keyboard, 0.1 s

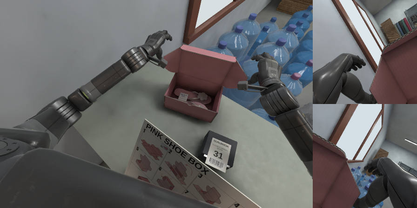R 386 427 448, 9 74 67, 29 -66 70, 84, tips 13 -3 124, 21 96 126, 4 96 125, -13 97 122, -27 94 107. L 43 428 589, 41 75 52, -30 65 -70, 85, tips 14 4 124, 21 -96 125, 5 -97 126, -12 -97 122, -28 -97 106. Base. Head 17 56. Camera 667, 0 83 55, 100 0 0

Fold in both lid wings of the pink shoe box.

R> a8 f1 s2 k1 j1 L> d5 f1 s7 k1 e1 x1
